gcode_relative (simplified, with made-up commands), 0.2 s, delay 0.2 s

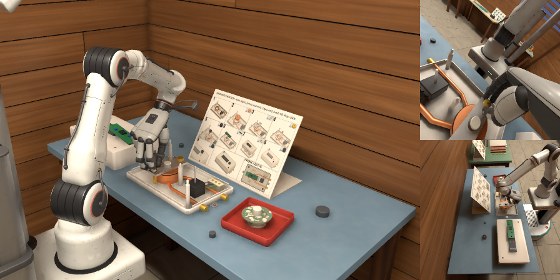R 437 176 79, -1 0 -100, -97 -23 1, 19, tips 20 46 176, 35 85 178, 9 87 178, -14 61 80, -31 60 72. Base. Camera -385 -929 787, 64 65 -41, 71 -70 2

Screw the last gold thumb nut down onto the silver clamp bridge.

G91 G1 X-0.4 Y0.5 Z1.2 A-0.2 B0.2 C23.8 S33.5
M100 (index) -0.9 2.0 0.3
M100 (middle) 0.0 2.0 0.2
M100 (ring) 0.0 -2.3 7.4
M100 (little) 1.9 -3.2 4.4
